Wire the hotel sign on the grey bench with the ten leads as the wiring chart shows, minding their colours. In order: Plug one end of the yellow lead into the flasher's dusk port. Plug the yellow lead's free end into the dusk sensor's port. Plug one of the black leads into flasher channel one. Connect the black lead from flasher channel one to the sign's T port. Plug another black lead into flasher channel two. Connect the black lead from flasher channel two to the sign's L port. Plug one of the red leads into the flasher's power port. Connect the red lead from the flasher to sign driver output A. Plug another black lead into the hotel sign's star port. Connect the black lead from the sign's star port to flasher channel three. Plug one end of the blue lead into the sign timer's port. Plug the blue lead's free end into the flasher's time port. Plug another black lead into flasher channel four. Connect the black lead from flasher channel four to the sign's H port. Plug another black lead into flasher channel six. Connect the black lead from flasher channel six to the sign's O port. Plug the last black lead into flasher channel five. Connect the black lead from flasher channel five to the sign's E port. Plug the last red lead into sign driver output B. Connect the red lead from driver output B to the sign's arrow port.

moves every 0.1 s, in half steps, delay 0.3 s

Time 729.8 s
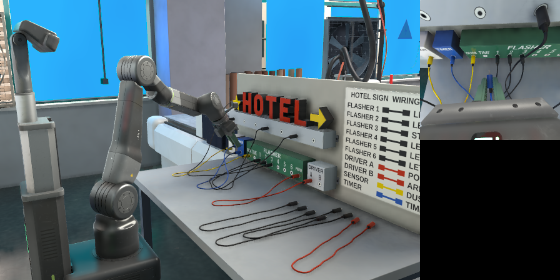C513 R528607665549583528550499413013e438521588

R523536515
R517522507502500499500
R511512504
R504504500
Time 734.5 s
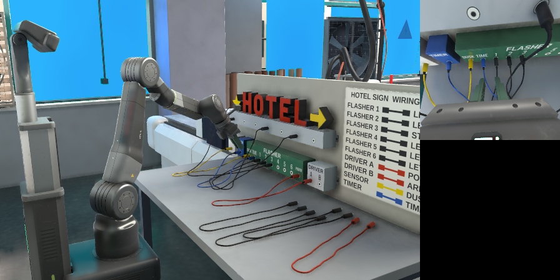C513 R529606663551582526545500411022e441522591

R502480414
R518494409
R527504404
R532510402
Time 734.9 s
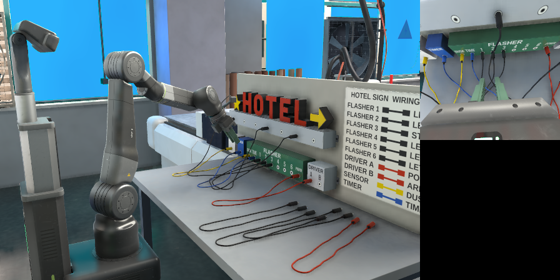C513 R525597645551582526545500411022e431517576

R534512401
R533512404499502498500
R533512404
R533512404
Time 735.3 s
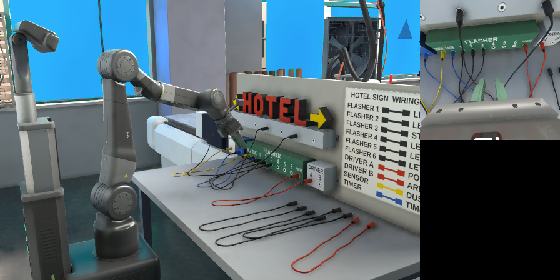C513 R531598624551582526545501411022e427516568

R535512403
R536514405
R537516408
R543522414
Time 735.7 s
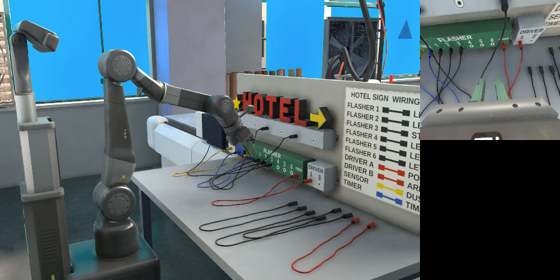C513 R539601603551582526545500411022e427516565

R548532421
R551540428
R551548437500502500500
R546556453
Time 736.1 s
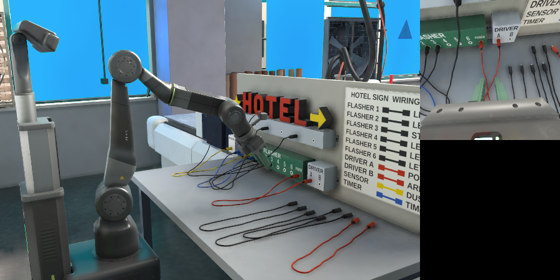C513 R548606583551582526545500411022e433516564

R539560470
R531556485
R520550495
R510534502
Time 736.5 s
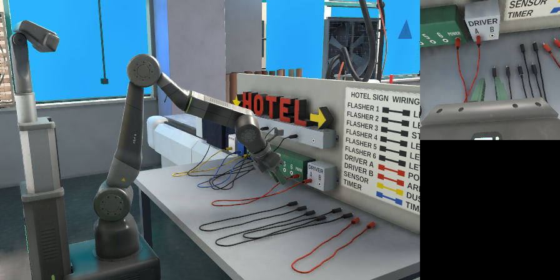C513 R559617571551582526544501410022e448520563

R504518505
R500508504
R498502501
R498500501
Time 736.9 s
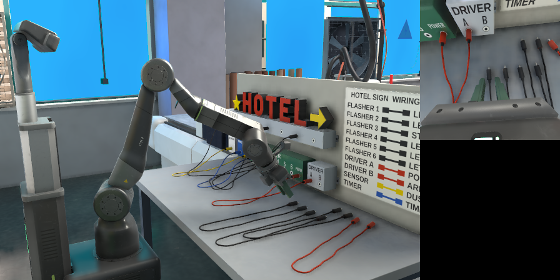C513 R564627569551582526544500410022e459523563

hold
hold
hold
hold
hold
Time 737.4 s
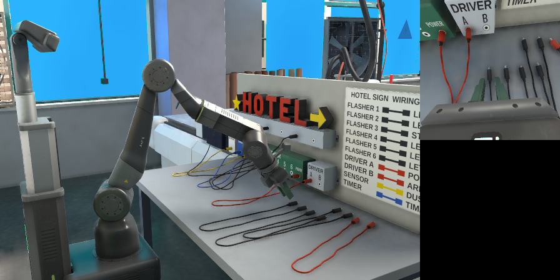C513 R564628570551582526544500410022e460524563

hold
R496498502
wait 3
R506508504
R512520507
R516530510
R519530511
